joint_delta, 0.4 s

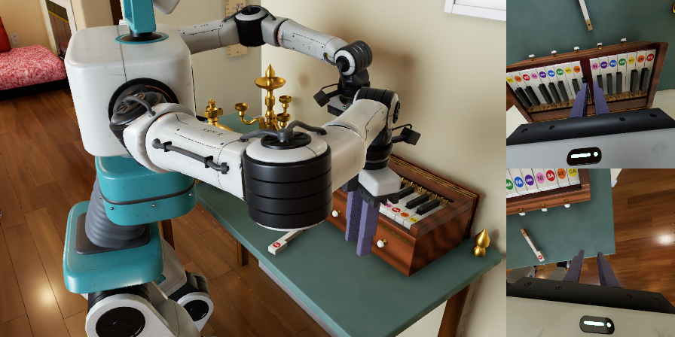R joints 115 69 -115 118 -83 85 46, 389 -324 151, 0 0 -100, 0 -100 0, 32. L joints 100 -4 -101 64 -85 83 84, 529 -54 160, 15 5 -99, -29 96 1, 14. Torso joints 327. Base. Camera 27 -876 658, 25 84 -48, 96 -29 -2

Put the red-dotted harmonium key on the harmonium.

R465383492599478424638500 L552683509743545511551522
